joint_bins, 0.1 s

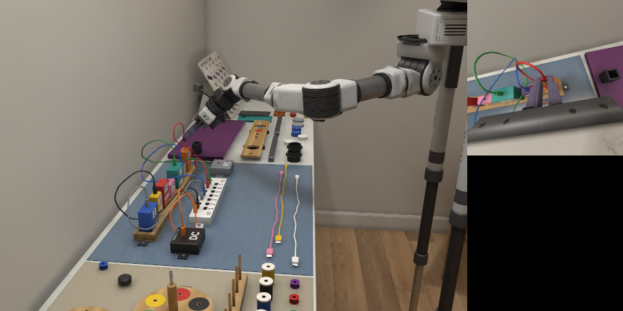R joints -46 87 94 96 -47 -60 -63, 930 -23 907, 71 0 -70, 0 -100 0, 11. Torso joints 632. Base. Camera 551 1435 1381, 15 -93 -34, -99 -15 -2

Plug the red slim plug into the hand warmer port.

128 128 130 127 129 130 127 1 128 128 128 128
